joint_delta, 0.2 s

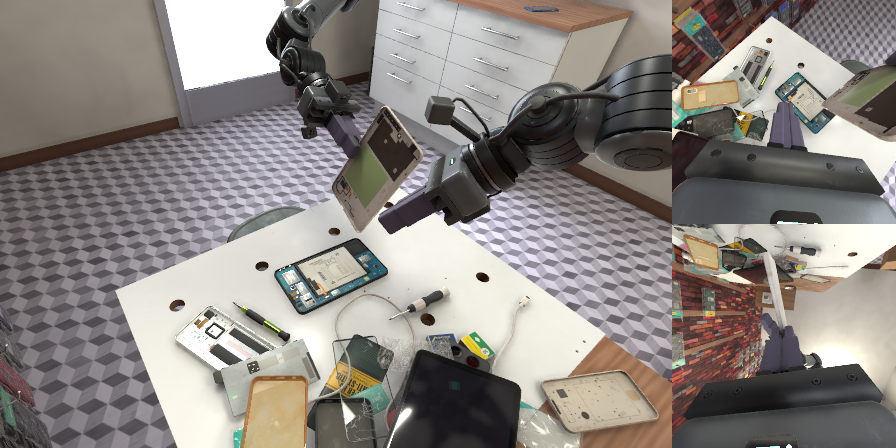R joints 2 42 -31 107 -47 13 3, 358 -56 206, 13 94 -30, -96 4 -28, 5. L joints 46 58 -85 121 -18 -33 -124, 427 106 198, 48 -49 -72, -81 -57 -16, 0. Torso joints 528. Camera 723 353 520, -47 -58 -66, -80 60 5

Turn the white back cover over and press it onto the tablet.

R516455515430453511700501 L481473498472508443571500
